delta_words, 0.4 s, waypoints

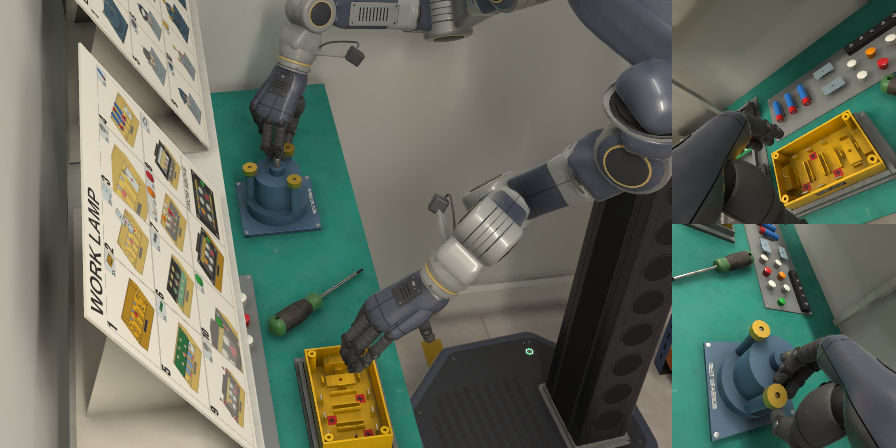R -51 1266 1468, 0 100 0, -48 0 -88, 20, tips 12 32 121, 23 70 125, 6 63 123, -10 43 56, -22 41 51. L 109 1207 987, 0 100 0, 96 0 27, 96, tips 15 12 123, 21 -106 124, 4 -106 125, -13 -107 122, -28 -104 102. Base. Camera 2146, 2 70 71, 100 -3 0

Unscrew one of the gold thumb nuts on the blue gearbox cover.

R left 2 down 1 near 1 cw 51 open 1t500501500i500503500m500500500r499500500l500500500 L left 1 tipaway 0 B500500500
